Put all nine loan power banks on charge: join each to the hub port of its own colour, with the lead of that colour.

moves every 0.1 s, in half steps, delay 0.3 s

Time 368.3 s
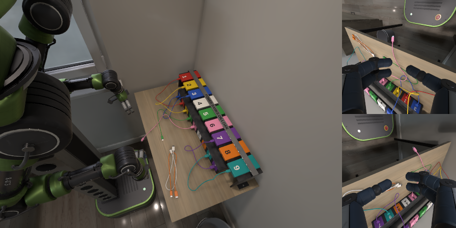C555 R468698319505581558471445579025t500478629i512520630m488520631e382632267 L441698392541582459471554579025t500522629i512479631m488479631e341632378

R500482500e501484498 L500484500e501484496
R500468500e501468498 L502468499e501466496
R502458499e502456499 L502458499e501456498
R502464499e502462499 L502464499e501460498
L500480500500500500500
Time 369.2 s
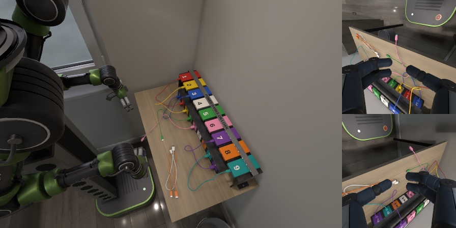C555 R468691318505581558471446579025t500478629i512520630m488520631e382625267 L441691392541582459471554579025t500522629i512479631m488479631e341625378

R515510516498522507500
R529522533495544512500
R543532546494562516500
R548538549495568520500
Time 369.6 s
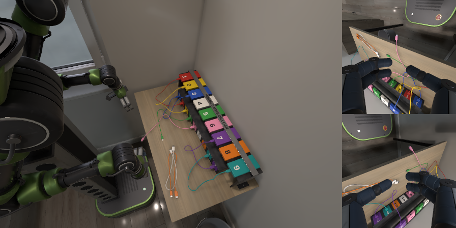C555 R469691319506581558474445580025t500478629i512520630m488520631e383626266 L441691392541582459471554579025t500522629i512479631m488479631e341625378

R548538550500570521500
R547536553502570520500
R542534558504570520500
R537532562504570520500
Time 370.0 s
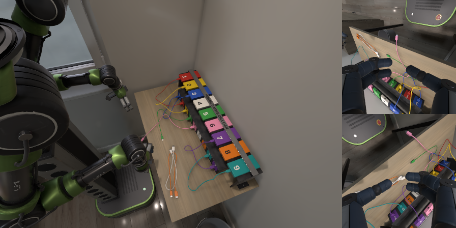C555 R477698327518584551512446584025t500478629i512520630m488520631e400635262 L441691392541582459471554579025t500522629i512479631m488479631e341625378

R528530567506570521500
R520526569510570520500
R507520573511572517500
R495514576513572515500
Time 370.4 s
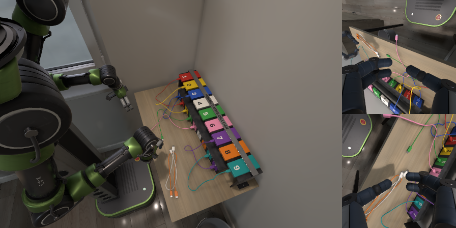C555 R484704338528586543552448568025t500478629i512520630m488520631e413641268 L441691392541582459471554579025t500522629i512479631m488479631e341625378

R481508577515570514500
R471504573519570513500
R459506564520570511500
R448508557521570508500
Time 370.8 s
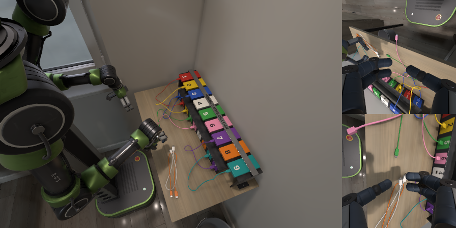C555 R484707351537586535580451535025t500478629i512520630m488520631e423644271 L441691392541582459471554579025t500522629i512479631m488479631e341625378

R436512544521570506500
R430516533522570504500
R429516521521566502500
R433518512521562500500
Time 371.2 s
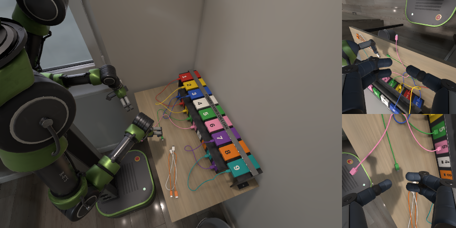C555 R476708361546585526588454493025t500478629i512520630m488520631e428644269 L441691392541582459471554579025t500522629i512479631m488479631e341625378

R437518504519558501500
R442518500518554499500
R446518499516550497500
R448522501513546496500
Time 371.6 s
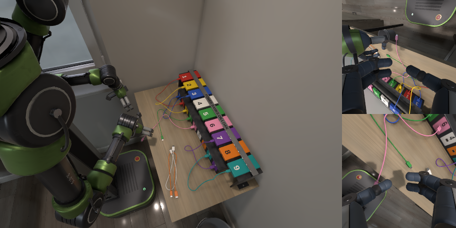C555 R464711364555582516578457454025t500478629i512520630m488520631e434644263 L441691392541582459471554579025t500522629i512479631m488479631e341625378

R452524501513546496500
R457530502513544496500
R465540500510532497500
R475546501506518498500
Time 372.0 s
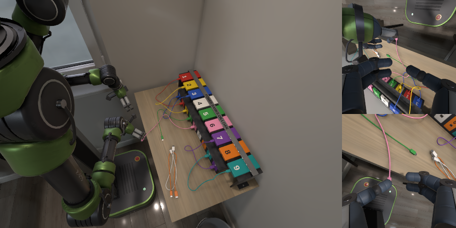C555 R455715364560580506560460430025t500478629i512520630m488520631e442644265 L441691392541582459471554579025t500522629i512479631m488479631e341625378

R487536500502508499500
hold
hold
hold
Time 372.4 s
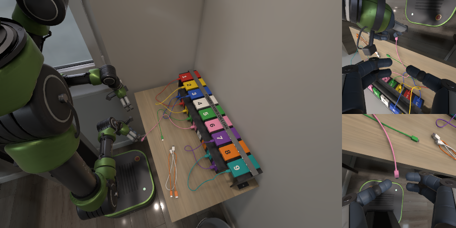C555 R450722364562578501548463420025t500478629i512520630m488520631e444645270 L441691392541582459471554579025t500522629i512479631m488479631e341625378

hold
hold
R501500498
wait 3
R513514500502500501500
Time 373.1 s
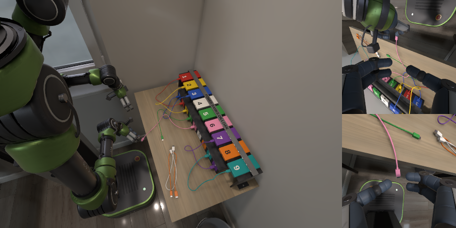C555 R450723364562578500548463420025t500478629i512520630m488520631e444645270 L441691392541582459471554579025t500522629i512479631m488479631e341625378

R524526503504498501500
R530536504504498501500
R528536504504496501500
R524530503504498501500
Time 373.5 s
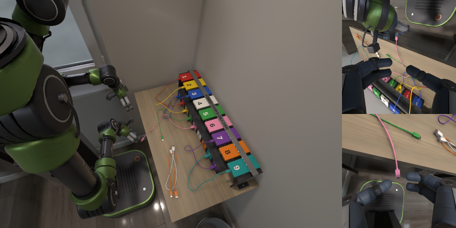C555 R452725364562579501548464420025t500478629i512520630m488520631e443645270 L441691392541582459471554579025t500522629i512479631m488479631e341625378

R517520501
R513514500
R510512499
R511512501
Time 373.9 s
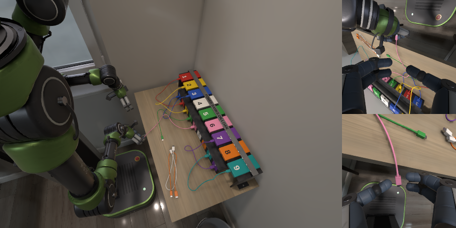C555 R456730365561579504549466420025t500478629i512520630m488520631e441645270 L441691392541582459471554579025t500522629i512479631m488479631e341625378

R509510502
hold
hold
R502500499
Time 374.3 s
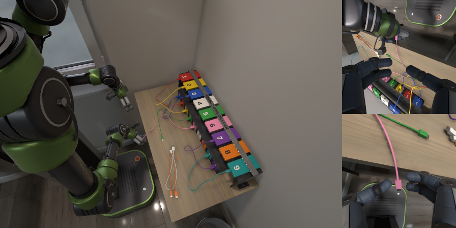C555 R458732365561579504549466420025t500478629i512520630m488520631e441646271 L441691392541582459471554579025t500522629i512479631m488479631e341625378

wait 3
R500502500t500504500i500496500m500496500
Rt500505500i500495500m500495500
Rt500505500m500495500
Rt500505500i500495500m500495500
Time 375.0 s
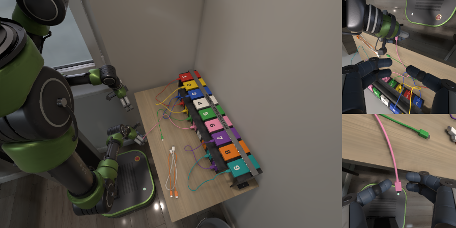C555 R459733365561579504549466420025t500478629i512520630m488520631e440646271 L441691392541582459471554579025t500522629i512479631m488479631e341625378

Rt500505500i500495500m500495500
Rt500505500i500495500m500495500
Rt500505500i500495500m500495500
Rt500499500i500495500m500500499
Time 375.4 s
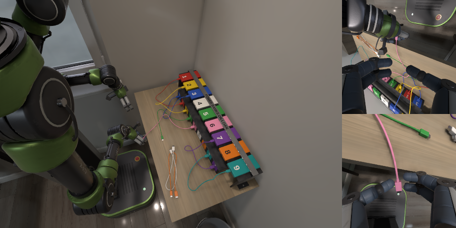C555 R459733365561579504549466420013t500484629i512515630m488514631e440646271 L441691392541582459471554579025t500522629i512479631m488479631e341625378

Ri500495500
Ri500495500
Ri500495500
Ri500495500
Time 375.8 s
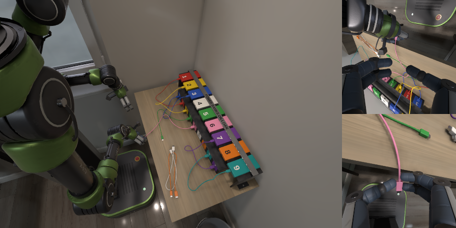C555 R458733365561579504549466420008t500486630i512510631m488512631e440646271 L441691392541582459471554579025t500522629i512479631m488479631e341625378

Ri500494499
Ri500494499
Rt500503498i500498498m500498499
Rt500506497i500498498m500497499
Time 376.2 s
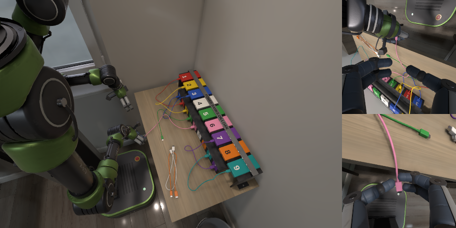C555 R458733365561579504549466420008t500484630i512506631m488513630e440646271 L441691392541582459471554579025t500522629i512479631m488479631e341625378

Ri500498497
Rm500497499
hold
hold
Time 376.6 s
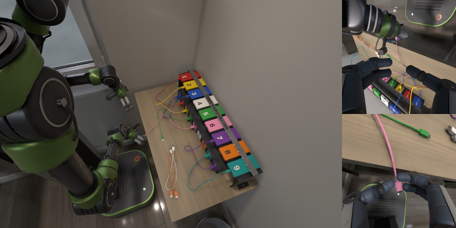C555 R458733365561579504549466420006t500485629i512504631m488513630e440646271 L441691392541582459471554579025t500522629i512479631m488479631e341625378

hold
R498492499
R498482499
R498474499
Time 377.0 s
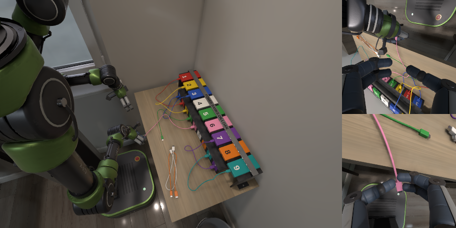C555 R459733365561579504549466420006t500486629i512505630m488513630e440646271 L441691392541582459471554579025t500522629i512479631m488479631e341625378

R499468498
R500460500
R502454499500498500500
R511460495498494507500
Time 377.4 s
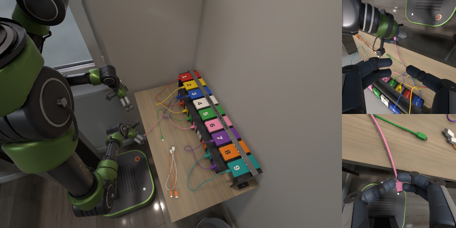C555 R458729365561579504549466420006t500486629i512505630m488513630e441645270 L441691392541582459471554579025t500522629i512479631m488479631e341625378

R520472490498488513500
R526484488497482520500
R526488490497476524500
R526490490495472526500
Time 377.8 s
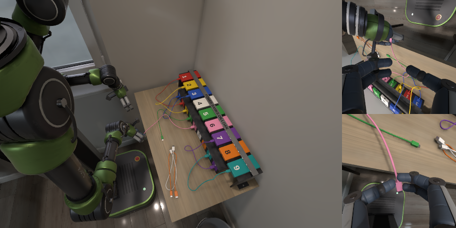C555 R460722364558581505553467422006t500486629i512505630m488513630e439644266 L441691392541582459471554579025t500522629i512479631m488479631e341625378

R529490492492468529500
R535494490489462534500
R541498490485458540500
R543504489481454543500
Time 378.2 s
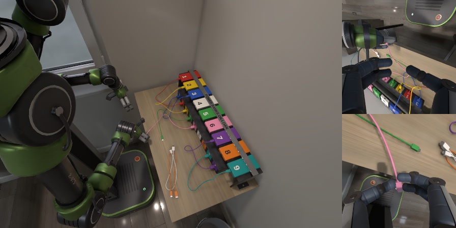C555 R464721362543589511569475432006t500486629i512505630m488513630e432644264 L441691392541582459471554579025t500522629i512479631m488479631e341625378

R543512489478452544500
R543520489476454540500
R541526490477458534500
R535530490482472522500
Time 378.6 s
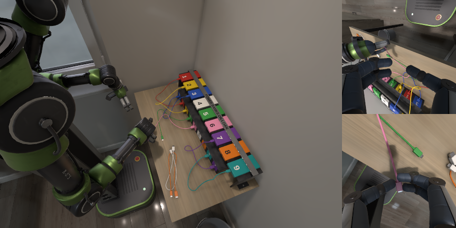C555 R470721360517598509589489456006t500486629i512505630m488513630e430646278 L441691392541582459471554579025t500522629i512479631m488479631e341625378

R528530490
R516522491t500501498i500501499m500500499
Rt500496500i500509500m500504500
Rt500493500i500515500m500507500
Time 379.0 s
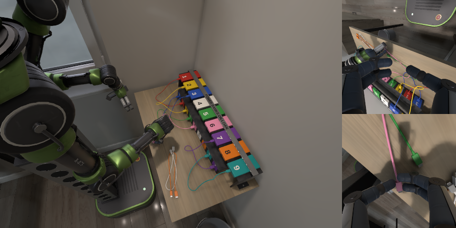C555 R477727358500600500597500474006t500486629i512505630m488513630e439648291 L442691392541582459471554579025t500522629i512479631m488479631e341625378

Rt500493501i500515500m500507500
R500498500500500500500i500510500
Ri500504500
hold
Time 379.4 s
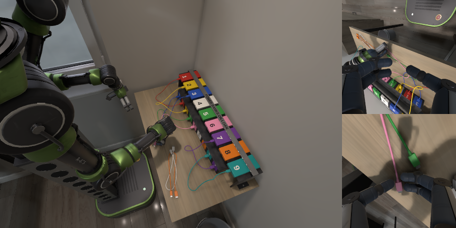C555 R477728358500600499597500474020t500480629i512517630m488518630e440648292 L441691392541582459471554579025t500522629i512479631m488479631e341625378

R500496500
R499480498
R499460498
R499444498
R499442498
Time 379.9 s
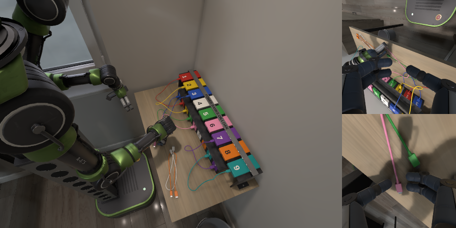C555 R478727358500600499597500474025t500478630i512521630m488521630e439648292 L441691392541582459471554579025t500522629i512479631m488479631e341625378

R498460499
R500480500
hold
hold
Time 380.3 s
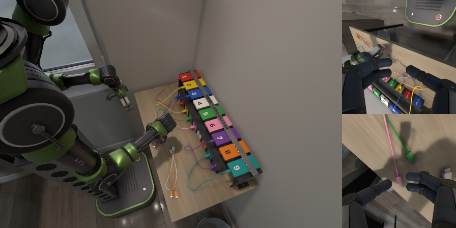C555 R478718358500600500597500474025t500478630i512521630m488521630e438648290 L441691392541582459471554579025t500522629i512479631m488479631e341625378

hold
R504492499502476499500t500496500i500504500m500504500
R510484497506452498500t500487502i500513502m500513502
R515476495513438488500t500480513i500521513m500521513
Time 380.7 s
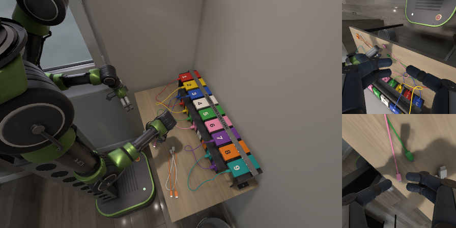C555 R478717358500600499597500474025t500478630i512521630m488521630e438648290 L441691392541582459471554579025t500522629i512479631m488479631e341625378

R517476493520438477500t500483515i500517515m500517515
R515478494523440470500
R515480494520438469500t500494506i500505506m500506506
R515482494516436468500i500503502m500503502
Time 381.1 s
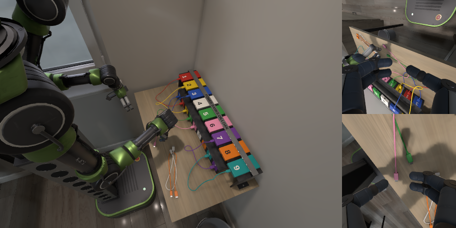C555 R480714358504600505600496501054t500464637i512535638m488535638e438648290 L442691392541582459471554579025t500522629i512479631m488479631e341625378

R517484493510434470500m500502501
R517488495504434472500t500499500
R518488497500434473500
R518490497496432474500
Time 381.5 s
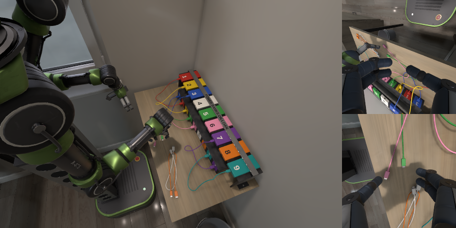C555 R483711357517596521590476536072t500455646i512544646m488544646e434647285 L441691392541582459471554579025t500522629i512479631m488479631e341625378

R518490497493432475500
R518492497487432479500
R518494497482432480500
R520494496478432483500
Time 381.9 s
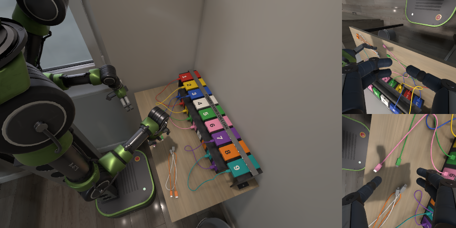C555 R486709356522593530563463568073t500455646i512544646m488544646e433647283 L441691392541582459471554579025t500522629i512479631m488479631e341625378

R520494498475434486500
R520494498472434490500
R523494500468436491500
R522496498465436494500
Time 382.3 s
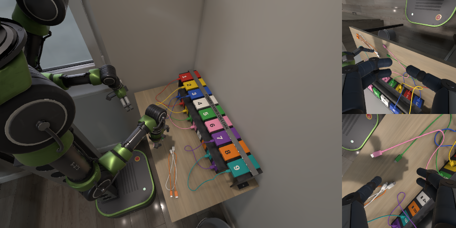C555 R490708356520594529525467591073t500455646i512544646m488544646e435647285 L441691392541582459471554579025t500522629i512479631m488479631e341625378

R525496499462438499500
R527496498457442504500
R529498500457444509500
R531500499459444510500
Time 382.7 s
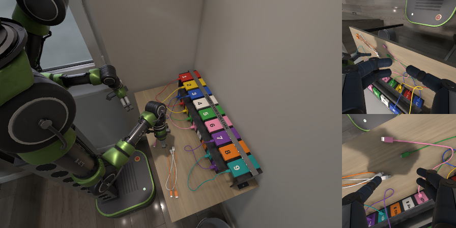C555 R494707355516597517485485598073t500455646i512544646m488544646e438648290 L441691392541582459471554579025t500522629i512479631m488479631e341625378

R531500499465442508500
R530502495476438503500
R527502494487432500500
R525506493495428497500
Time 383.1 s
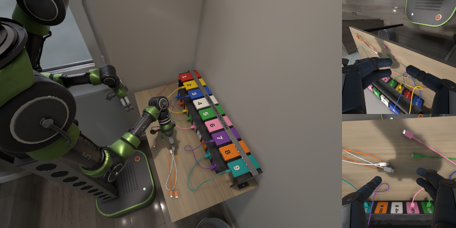C555 R499707355508600496452507588073t500455646i512544646m488544646e443647299 L442691392541582459471554579025t500522629i512479631m488479631e341625378

R523506493499426496500
R523510493499428496500
R523512493499428496500
R520516496501428496500
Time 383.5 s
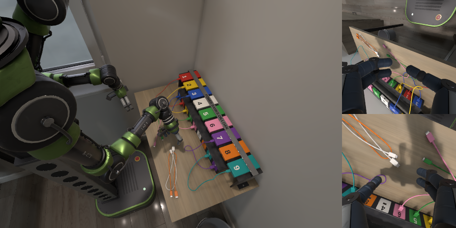C555 R504707354511599491421514560073t500455646i512544646m488544646e441648294 L441691392541582459471554579025t500522629i512479631m488479631e341625378

R515518495501432496500
R510512497501452496500
hold
R502500499
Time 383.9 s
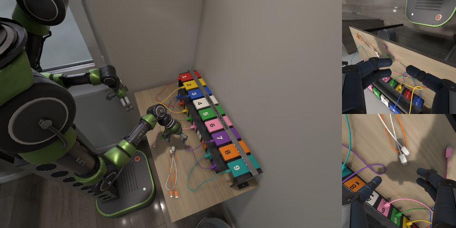C555 R508710354515599496403515520073t500455646i512544646m488544646e436648286 L441691392541582459471554579025t500522629i512479631m488479631e341625378

hold
hold
R502522499500492500500
R504542499500486500500
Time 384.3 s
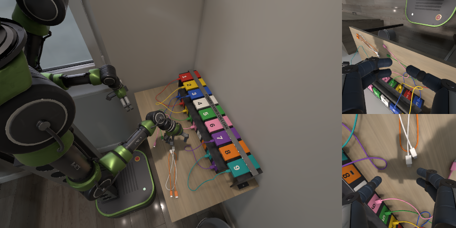C555 R509711353517599499402517504073t500455646i512544646m488544646e434647284 L441691392541582459471554579025t500522629i512479631m488479631e341625378

R503554497
R501550498
R499538498
R502524499
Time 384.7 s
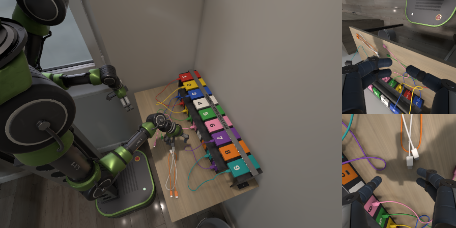C555 R509717353517599500401517499073t500455646i512544646m488544646e434647284 L441691392541582459471554579025t500522629i512479631m488479631e341625378

R510512497
R521504494
R527500492
R529498492
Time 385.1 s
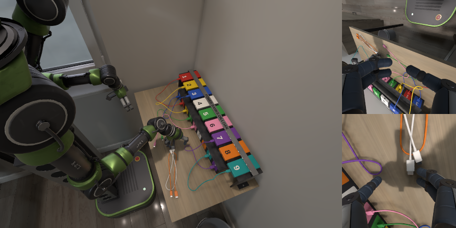C555 R510722353517599500401517498073t500455646i512544646m488544646e435647285 L441691392541582459471554579025t500522629i512479631m488479631e341625378

R519498488
R508500483
R499500482
R494500481
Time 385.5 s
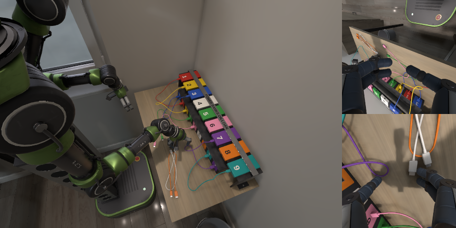C555 R515722352517599500401517499073t500455646i512544646m488544646e435648287 L441691392541582459471554579025t500522629i512479631m488479631e341625378

R487498483
R480500487
R472500491
R470500496
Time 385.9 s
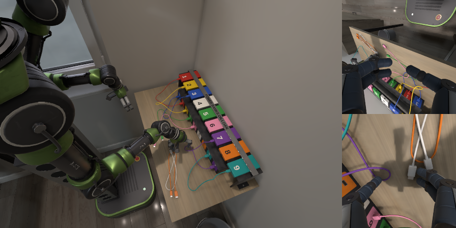C555 R514722349517599500401517498073t500455646i512544646m488544646e434647285 L441691392541582459471554579025t500522629i512479631m488479631e341625378

R468498499
R469500501
R469500501
R473498500
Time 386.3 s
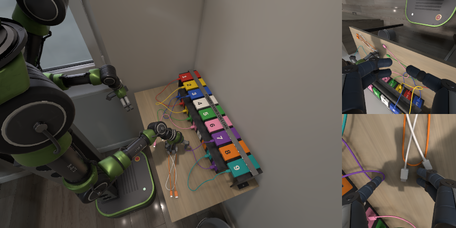C555 R509722348517599500401517499073t500455646i512544646m488544646e432647282 L441691392541582459471554579025t500522629i512479631m488479631e341625378

R484484501
R496472499t500504495i500495494m500495494
R503472497502508506500t500512484i500488484m500488484
R507482494501516512500t500512485i500488485m500488485
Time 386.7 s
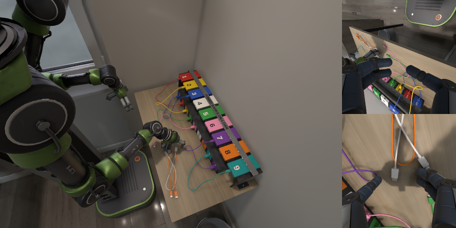C555 R504721348517599500401517499073t500455646i512544646m488544646e430647279 L441691392541582459471554579025t500522629i512479631m488479631e341625378

R508490491503522518500t500511489i500490490m500490490
R510494491502524520500t500511495i500490496m500490496
R510496491502524520500t500510498i500490499m500490499
R508496491501524518500t500506499i500494499m500494499
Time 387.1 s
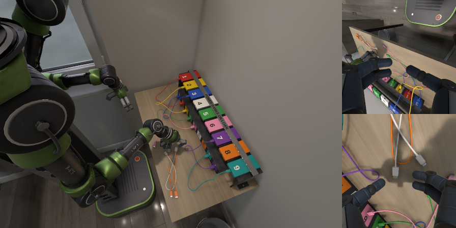C555 R505718347511599500401511506047t500467631i512531632m488531632e431647280 L441691392541582459471554579025t500522629i512479631m488479631e341625378

R504498493t500505500i500495500m500495500
R501498496500508506500t500502499i500499499m500499499
Rt500502500i500498500m500498500
Rt500502500
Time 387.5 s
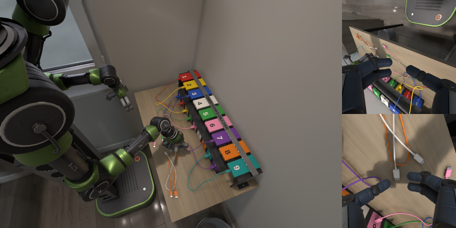C555 R506717346500600500402500520029t500476629i512523630m488522630e433647284 L442691392541582459471554579025t500522629i512479631m488479631e341625378

R500498500t500499500i500500501m500500501
R500502500t500502500i500499500m500499500
R504514499499496498500t500500501
R505528496499494498500
R507536494499492498500
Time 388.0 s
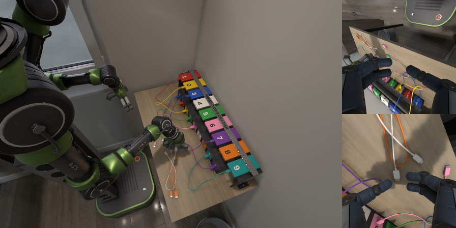C555 R506717345499600500402499521026t500478629i512521631m488521631e433647285 L441691392541582459471554579025t500522629i512479631m488479631e341625378

R507538494499492498500
R505538496
R502536499
R500532500t500500499
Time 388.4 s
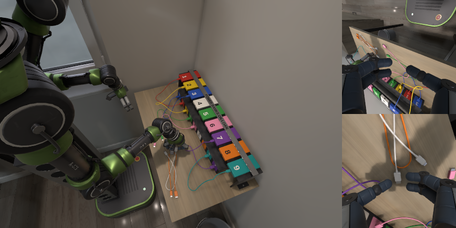C555 R507722345500600500402500517025t500478630i512520630m488520630e434647285 L441691392541582459471554579025t500522629i512479631m488479631e341625378

R500526500
R500516500
Ri500500501
Rt500504501i500501502m500495500
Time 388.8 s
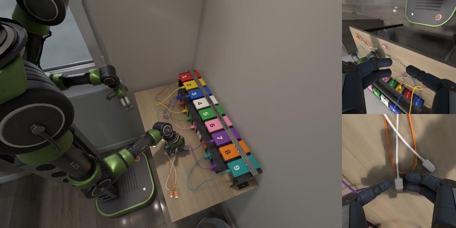C555 R508728344501600500401501516025t500478630i512520630m488520630e435648286 L441691392541582459471554579025t500522629i512479631m488479631e341625378

hold
hold
Rt500504501i500501502m500495500
Rt500504501i500501502m500495500
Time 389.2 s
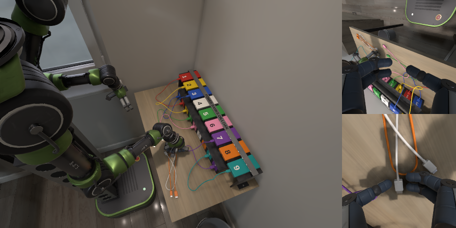C555 R508728345501600500401501516023t500480629i512521629m488518630e435648286 L441691392541582459471554579025t500522629i512479631m488479631e341625378

Rt500504501m500495500
Rt500501500m500499500
Rt500502499i500498501m500498499
Rt500504498i500497500m500497498
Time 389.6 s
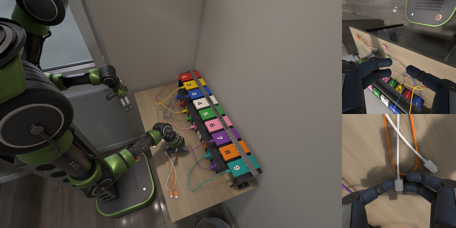C555 R508728345501600500401501516016t500484629i512521629m488514631e435648286 L441691392541582459471554579025t500522629i512479631m488479631e341625378

hold
hold
R499508498
L502500499
